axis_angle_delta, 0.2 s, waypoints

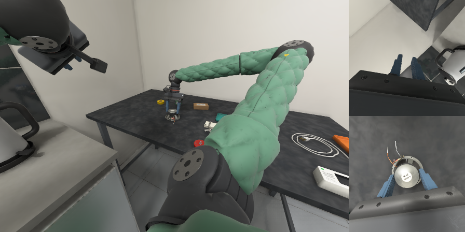R 338 -730 47, 1 24 -97, 100 -5 0, 63. L 493 -335 357, 73 -59 -34, 33 74 -58, 25. Camera 88 -93 379, 31 -82 -48, -94 -35 0

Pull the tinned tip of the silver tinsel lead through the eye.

right position: 0.0 0.0 0.1; rotation: 0.93 -0.37 0.06 0.1; gripper: 8.9
left position: -0.1 -0.1 0.0; rotation: -0.84 -0.54 0.04 0.3
